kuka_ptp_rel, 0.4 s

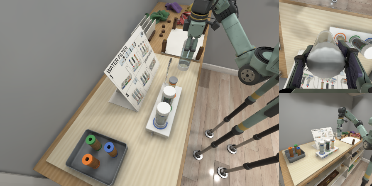R joints 28 117 -54 102 -53 115 -115, 533 195 288, 0 0 -100, -45 89 0, 57. Torso joints 614. Base. Camera 361 744 685, 39 -44 -81, -77 -64 -2

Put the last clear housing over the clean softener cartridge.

PTP_REL {A1 -13.84, A2 1.86, A3 -5.24, A4 -8.16, A5 -3.30, A6 -0.35, A7 -21.68}
GRIP(48.2)
